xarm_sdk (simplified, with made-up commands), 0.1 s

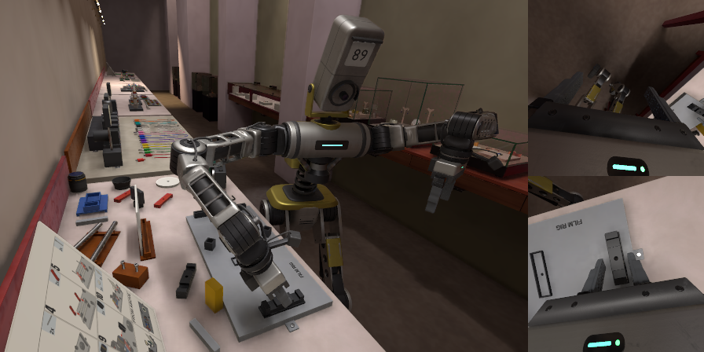R 479 -265 879, -11 49 -87, 97 23 0, 40. L 381 199 1031, 0 0 -100, 50 -87 0, 110. Base. Camera 930 -440 1354, -89 24 -38, 23 97 7
right.set_servo_cartesian([479.3, -264.9, 879.0, 179.9, -29.9, 103.1])
right.set_gripper_position(311)
left.set_servo_cartesian([380.9, 199.4, 1031.1, 179.9, 0.1, 29.9])
left.set_gripper_position(850)
base.move(0.0, 0.0, 0.0)

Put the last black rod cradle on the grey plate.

right.set_servo_cartesian([480.3, -269.0, 909.0, 180.0, -29.9, 103.2])
left.set_servo_cartesian([380.8, 199.4, 1031.1, 179.9, 0.1, 29.9])
